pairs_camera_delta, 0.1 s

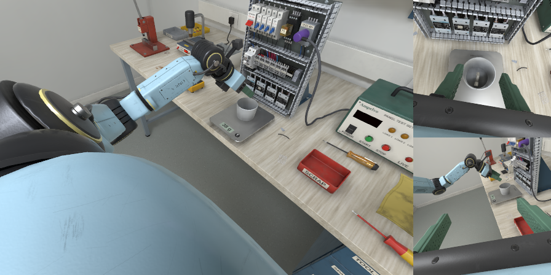R 340 49 227, -57 -41 71, 82 -37 43, 110. L 129 -168 679, 61 22 76, 50 64 -59, 60. Camera 535, 0 -68 -73

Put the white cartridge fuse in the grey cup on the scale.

L: position x=-20 y=-13 z=-31 rotation rx=+1.3 ry=+2.0 rz=-1.2 grip=+33
